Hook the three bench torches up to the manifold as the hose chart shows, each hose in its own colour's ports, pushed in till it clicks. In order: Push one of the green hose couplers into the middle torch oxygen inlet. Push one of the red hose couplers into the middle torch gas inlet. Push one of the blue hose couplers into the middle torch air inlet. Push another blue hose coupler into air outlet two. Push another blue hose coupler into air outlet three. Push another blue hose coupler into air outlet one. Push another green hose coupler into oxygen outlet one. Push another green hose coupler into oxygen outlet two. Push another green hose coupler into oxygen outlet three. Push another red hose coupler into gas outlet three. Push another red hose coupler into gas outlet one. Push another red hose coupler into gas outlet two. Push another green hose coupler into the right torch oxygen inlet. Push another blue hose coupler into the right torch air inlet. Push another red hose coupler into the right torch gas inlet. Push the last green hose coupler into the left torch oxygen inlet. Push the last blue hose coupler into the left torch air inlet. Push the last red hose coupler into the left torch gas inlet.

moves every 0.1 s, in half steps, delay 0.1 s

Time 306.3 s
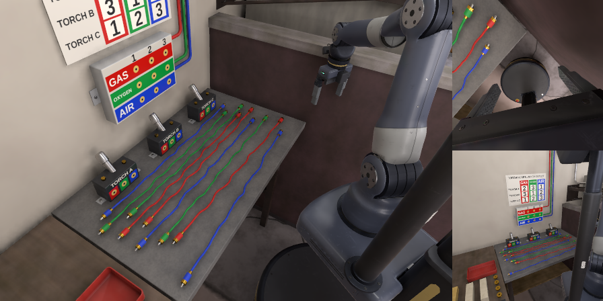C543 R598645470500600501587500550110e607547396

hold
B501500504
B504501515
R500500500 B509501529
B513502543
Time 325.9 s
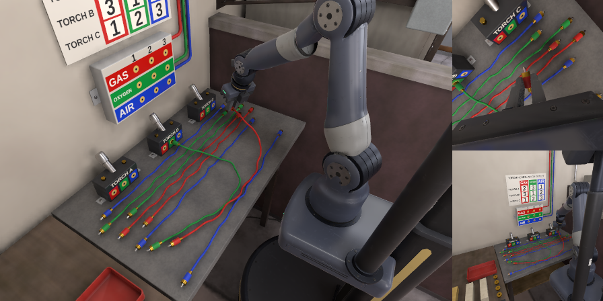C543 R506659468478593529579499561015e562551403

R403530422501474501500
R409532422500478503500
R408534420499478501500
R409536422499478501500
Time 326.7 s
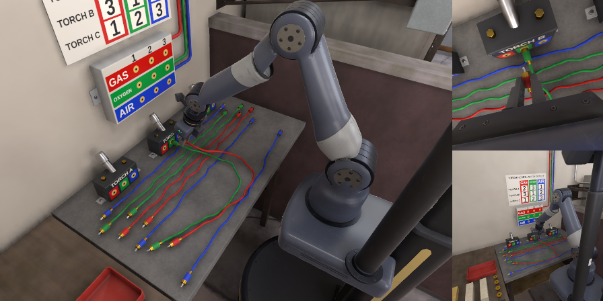C543 R466674436468593521554499584015e537562399

R472536495500494500500
R489518500
R497506500
hold
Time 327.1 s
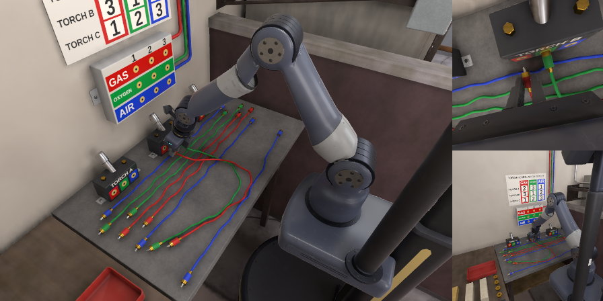C543 R460681434468593519550499586015e533565400

hold
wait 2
R504498501
hold
R504498501
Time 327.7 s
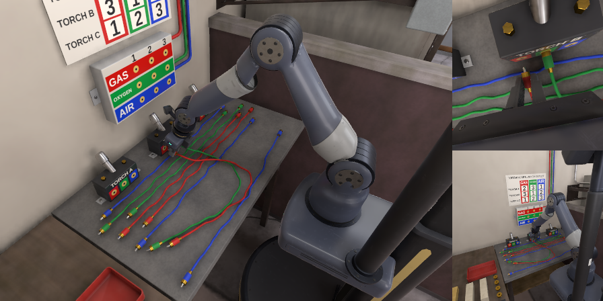C543 R461681434468593519550499586015e532566400

hold
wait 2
R493498504
R485498510499500499500
R485500510
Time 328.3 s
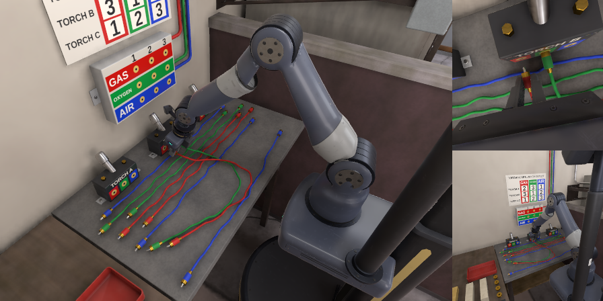C543 R460681435468593519550499586015e532567401

R486498509
R486498509
R485498510
R482500510
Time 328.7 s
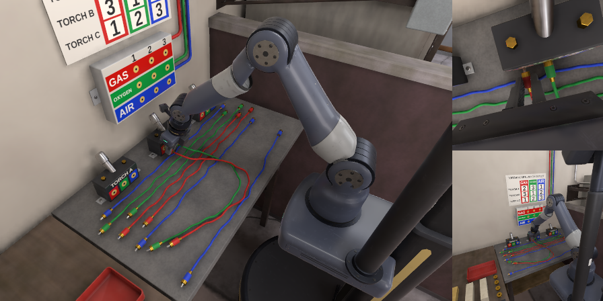C543 R457681437469593518550500586015e530568402

R480500512
R480500512
hold
R493500504
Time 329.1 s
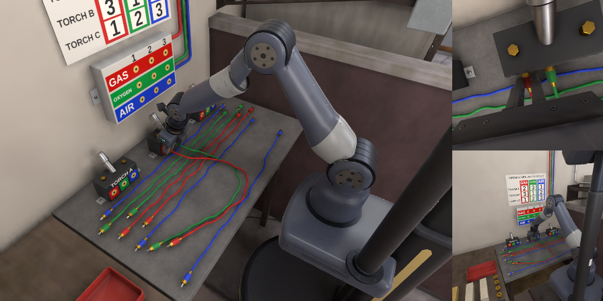C543 R455681438470594518550500586015e529569402

R499500501
R503500500
R506500497
hold
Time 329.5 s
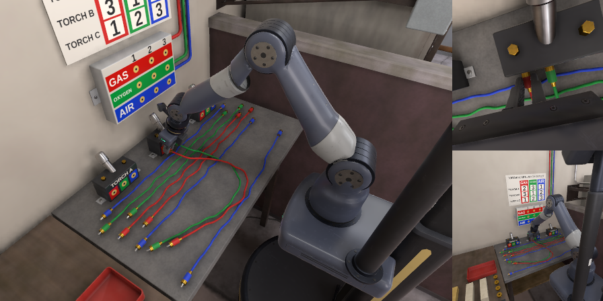C543 R455681438468593519550500586015e530568402

hold
R504498498500500500513
hold
R504498498
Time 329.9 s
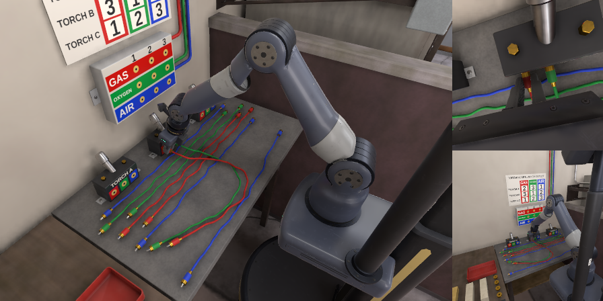C543 R455681438468593519550500586016e530568402

hold
R504496498
R510476496
R521458495500502500500
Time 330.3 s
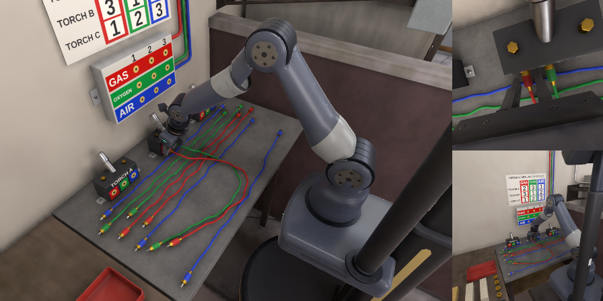C543 R456681437468593519550500586028e530568402

R550454503500514500500
R580462515499528499500
R605476526499540499500
R620490534500548500500
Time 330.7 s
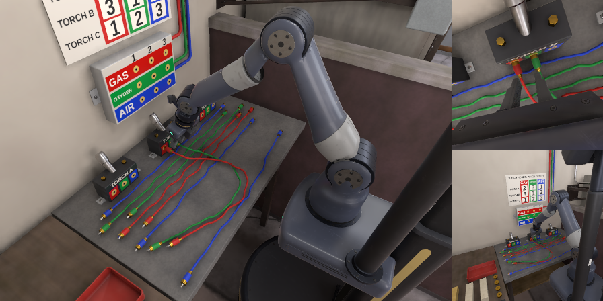C543 R466672438471593522559500580028e539560399

R625496537500550500500
R624496538500550500500
R624496538500552500500
R625496537500552497500
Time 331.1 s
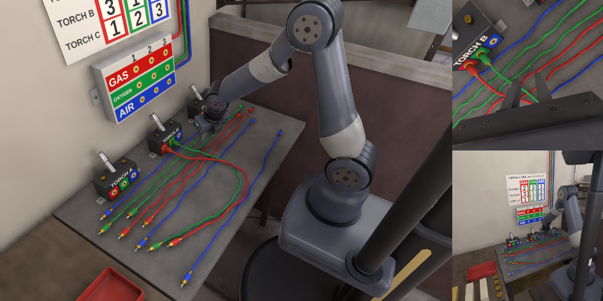C543 R496671447481593532587501550028e555552399

R627496538500552497500
R624496538500550500500
R624496538500550500500
R624496538500552497500
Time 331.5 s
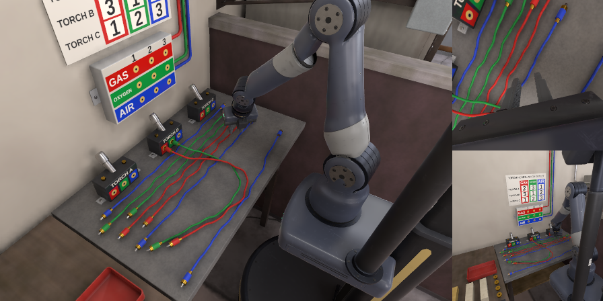C543 R523670456494593536599501513028e565549400

R624498538500552497500
R623498537501550499500
R608508531501546499500
R588518526499540499500
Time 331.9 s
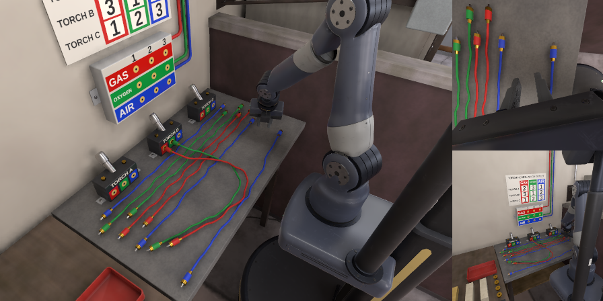C543 R549670464508593535597501475028e572548402

R563526518499528499500
R538528512501518499500
R519518507501510499500
R506506503
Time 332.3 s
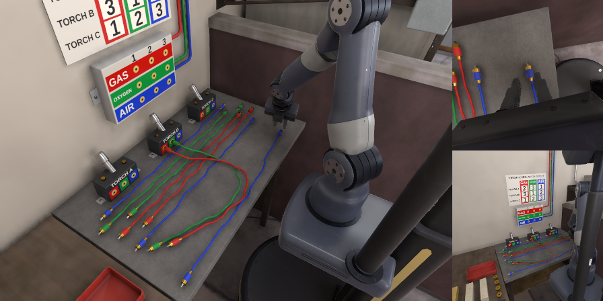C543 R561675468515593533591500458028e573550407

hold
hold
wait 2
R499500499
hold
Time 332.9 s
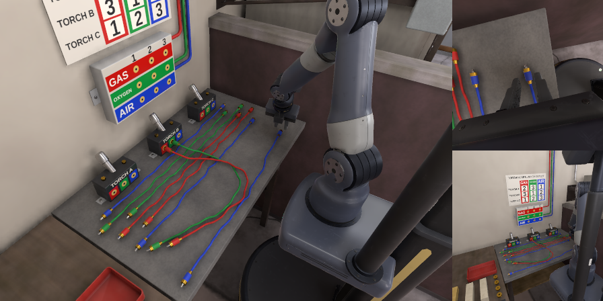C543 R562676468515593533590500457028e572550408

hold
hold
R502522507500502500500
R503544511500504500500
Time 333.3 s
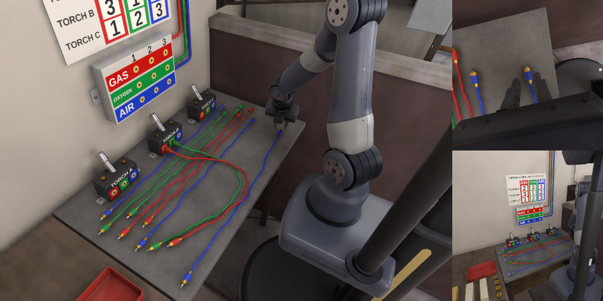C543 R561678468516593532590500456028e571551411

R503546511
R503538506500502500494
R501524501
R500510500
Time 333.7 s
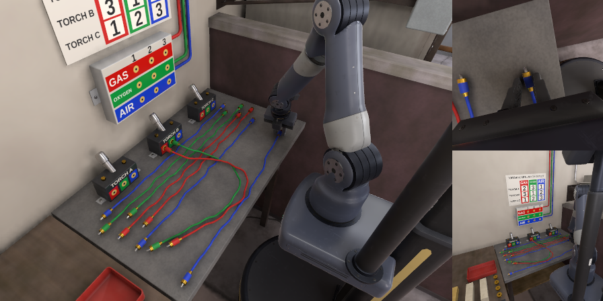C543 R562686470517593532589500455022e568555418

hold
R501500499
R501500499500500500478
hold
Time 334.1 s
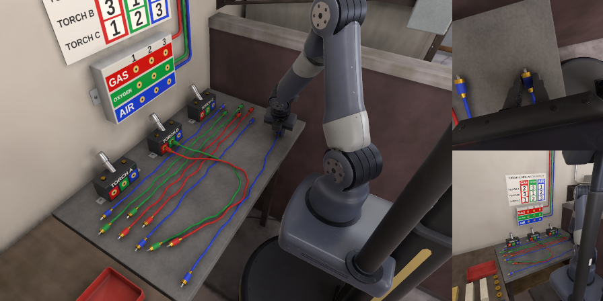C543 R562687470516593532589500455017e568556419

hold
hold
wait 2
R497478497500494500500
R491454497500488500500
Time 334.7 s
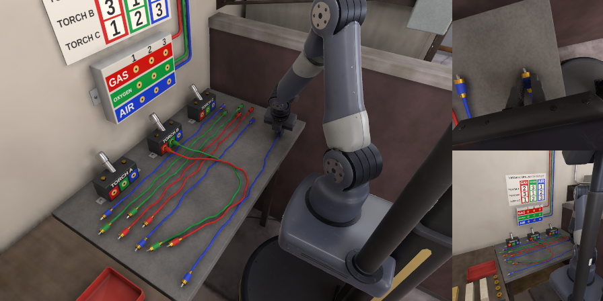C543 R562686470516593532589500455015e568556419

R476442499500474500500
R455446504500460500500
R435462510500450500500
R424478516499446501500
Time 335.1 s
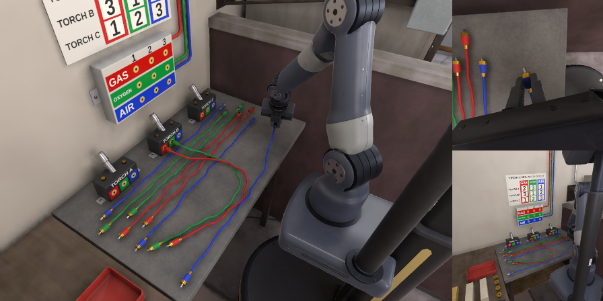C543 R554675470509593535597500477015e571550409

R421486519499442501500
R421488519501442501500
R420488518501442501500
R418486516499442501500
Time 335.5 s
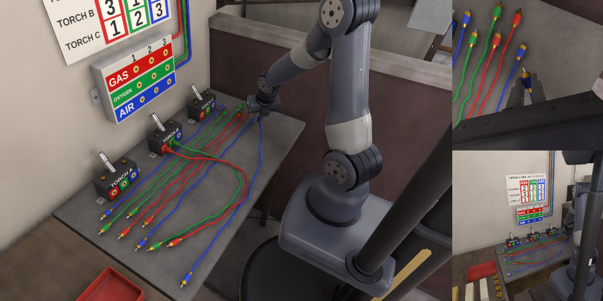C543 R537672474493593535598500520015e569551408

R411488509499440501500
R405492498500444500500
R393496479501448501500
R389502460501456501500
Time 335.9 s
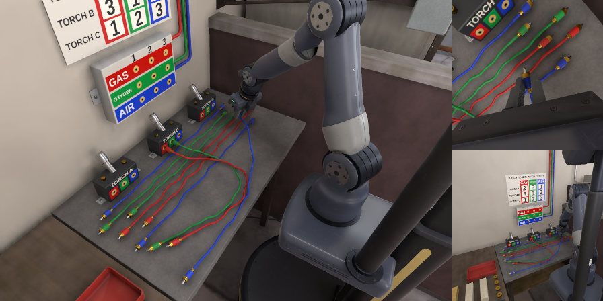C543 R513669473478593528578500563015e562554411

R388506446501464501500
R392508439500470503500
R395510436500474503500
R401514439500476503500
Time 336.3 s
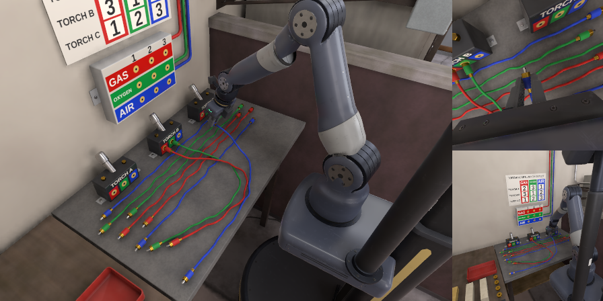C543 R489671460471593523560500580015e551557408

R414526451501480501500
R431538468501486501500
R452542484499492501500
R472534495499496501500
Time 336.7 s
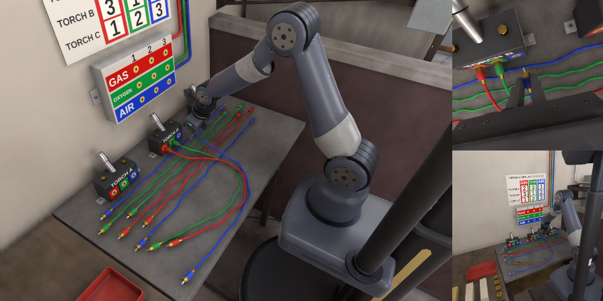C543 R474678453468593520551499586015e542562408

R489518500
hold
R503498500
hold
hold
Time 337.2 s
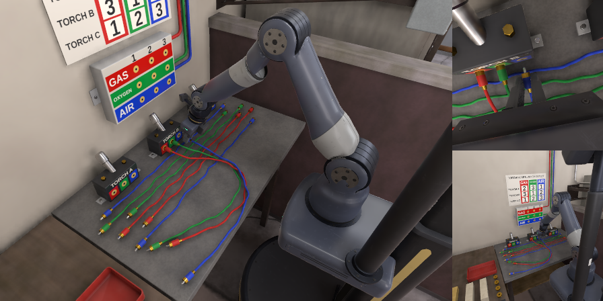C543 R471681453467593519550500586015e538565410

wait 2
R503498500
hold
R503498500
hold
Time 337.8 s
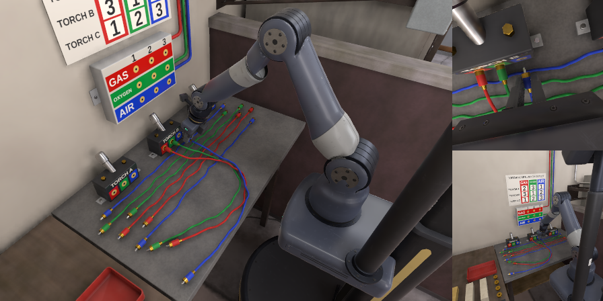C543 R471681453467593519550500586015e538565410

hold
R493500504
R485500510
R483500512
R485500510
R486500509
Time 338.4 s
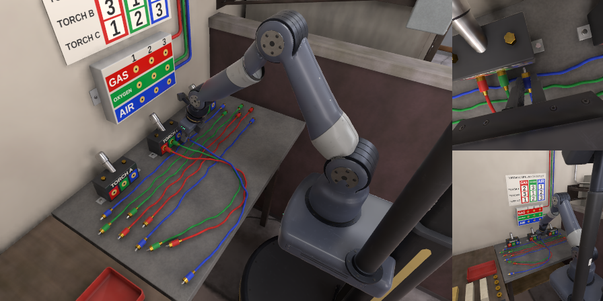C543 R468681455468593519550500586015e536567411

R485498510500500500500
R482500510
R479500513
R479500513
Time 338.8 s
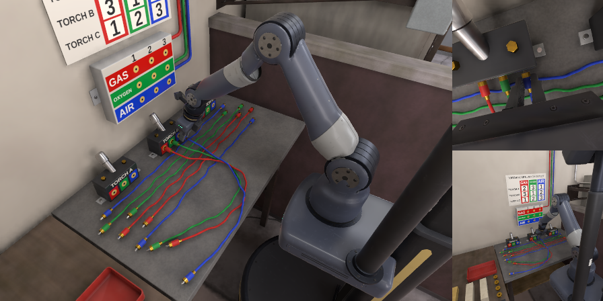C543 R467681455469593518550500586015e535569412

hold
R492500506
R497500503
R500500500
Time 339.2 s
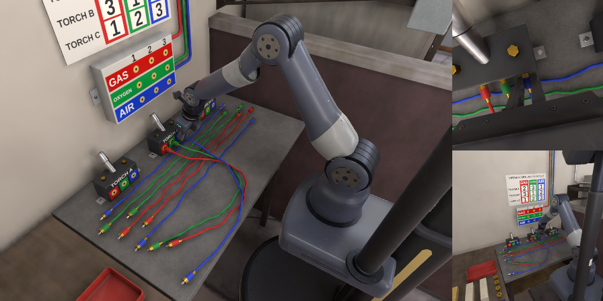C543 R466681456469593518550500586015e535569412

R504500498
hold
hold
R504500498500500500513
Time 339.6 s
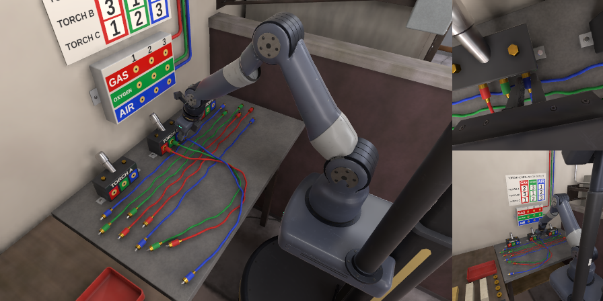C543 R466681456468593519550500586015e535568411

hold
hold
hold
R501494499
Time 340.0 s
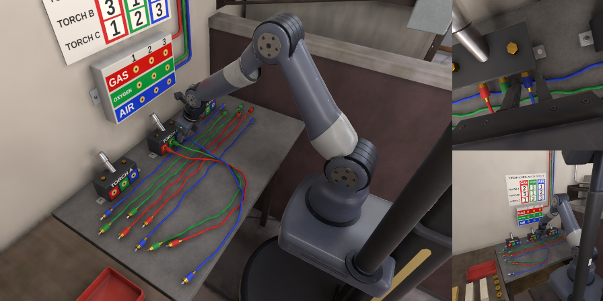C543 R466682456468593519550500586028e535568411

R507476496
R514460486500498500500
R519456460500490500500
R521462429500480500500
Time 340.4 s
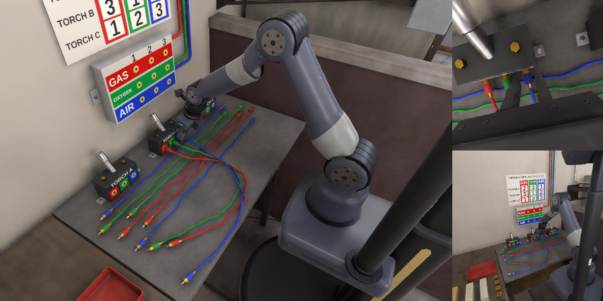C543 R468676453467593518549500587028e540563407

R520474403500472500500
R517488386499468499500
R517496381499464499500
R518496379500464500500
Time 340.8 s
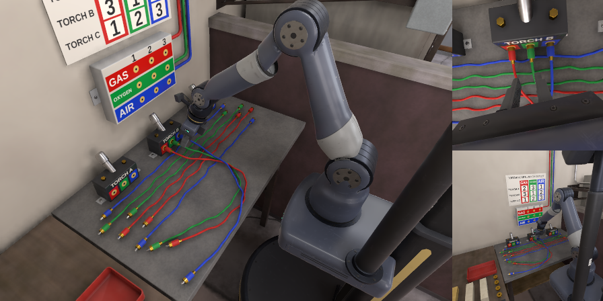C543 R472672434465593512532500595028e545557400

R517496378500464500500
R517496378499464499500
R517496381499464499500
R517496378497464500500
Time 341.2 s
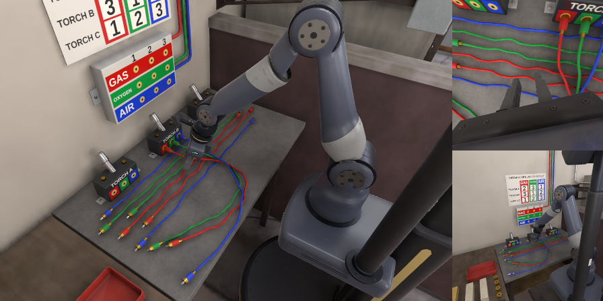C543 R476671408463593503505499600028e549552389

R517496378497464500500
R517496381499462499500
R517496381499462499500
R515498379499464499500
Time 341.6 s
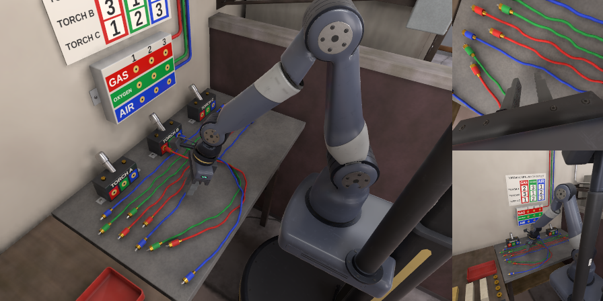C543 R480670381465593492478499597028e553550380

R515496377500464500500
R517496378499464501500
R515496379497464500500
R514498384499464499500
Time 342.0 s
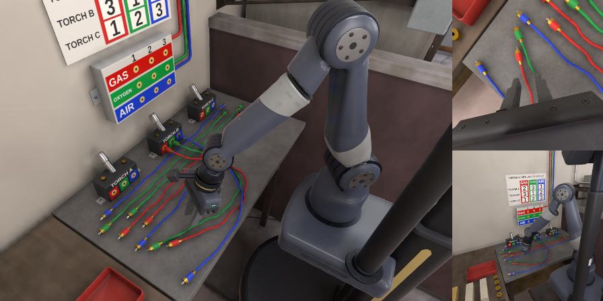C543 R483670354468593484452499588028e555549372

R513508396499466499500
R512520415499470499500
R507526440499478499500
R503526465497486500500
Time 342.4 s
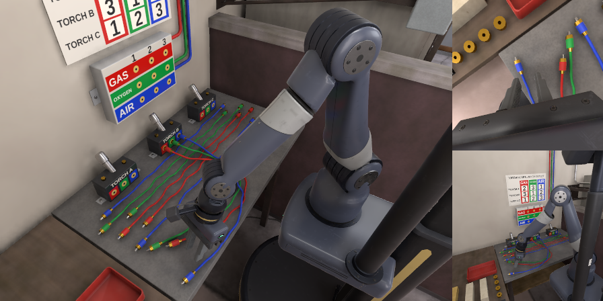C543 R487673330474594476430499572028e550552362

R502516483
R501504496500498500500
hold
hold
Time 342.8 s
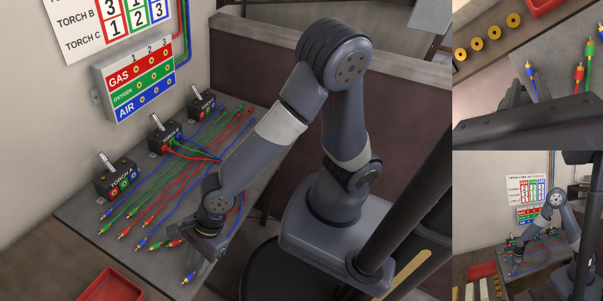C543 R487676327476594474427500569028e549554361

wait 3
R500500503
hold
hold
R501498501
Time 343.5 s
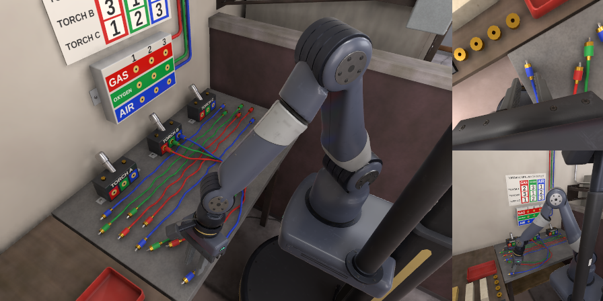C543 R487676327476594474427500569028e548554361

hold
R497510497
R487530490499502501500
R484544488
R490544493
R497532497500500500494
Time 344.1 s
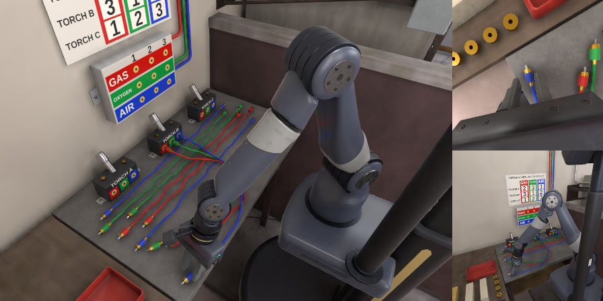C543 R484683325475593474428500569028e541559357

R500516500
R501506501
hold
hold
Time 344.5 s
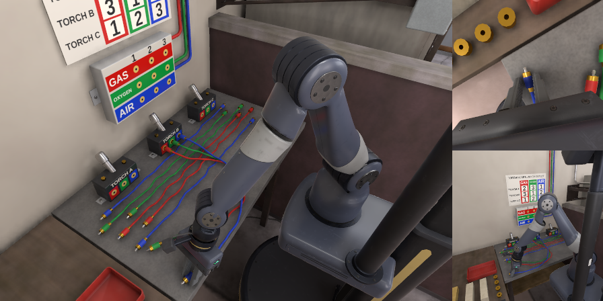C543 R484686324475593474428500569022e539560356

R501498501500500500478
hold
hold
hold
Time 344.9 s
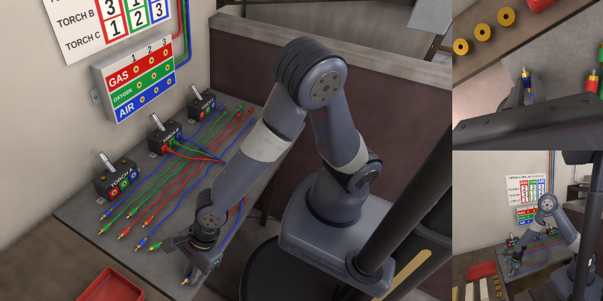C543 R484686325475593474428500569015e539560356

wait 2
R503476506500504500500
R503452514500510500500
R500436538500518500500
R493432565500524500500
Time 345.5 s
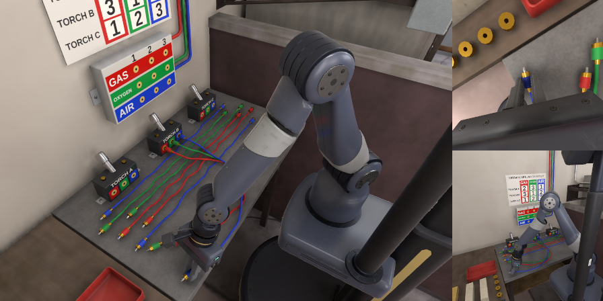C543 R484680327474593476432500573015e546555360

R485440591500528500500
R480452608500530500500
R479458618500532500500
R477460619501532501500
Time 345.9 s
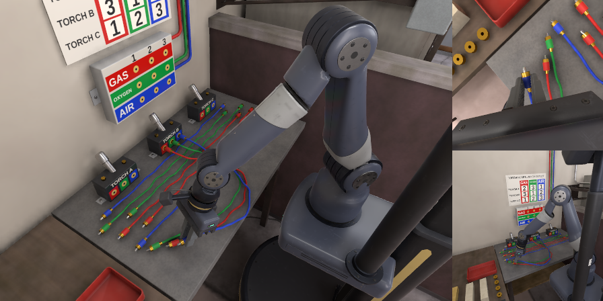C543 R480667347469593481449501586015e554550371

R476460621501532501500
R476460621501532501500
R476458621501532501500
R477458619500530500500
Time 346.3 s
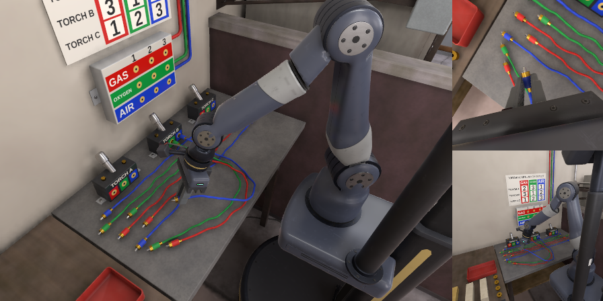C543 R475659370465593488468500595015e558548377

R476458621500532500500
R476458621503532500500
R476460618503532500500
R475460619501532501500
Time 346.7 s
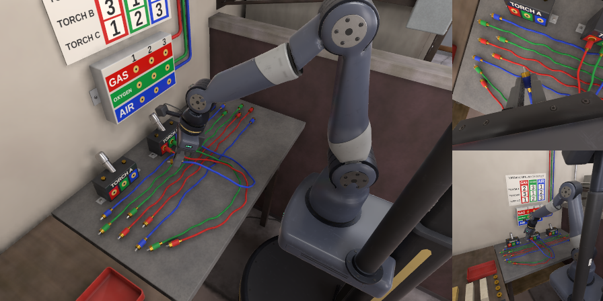C543 R470650397463593496491500600015e559548383

R476460621500532500500
R477460619500530500500
R476460618501530501500
R476458618501532501500
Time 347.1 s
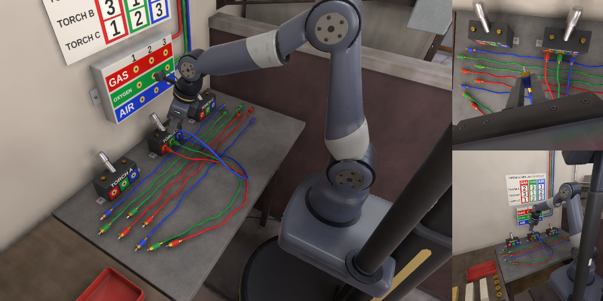C543 R464640426464593506518501598015e554551393

R477458619503532500500
R477464617503530500500
R477488602501528501500
R478512584501524501500
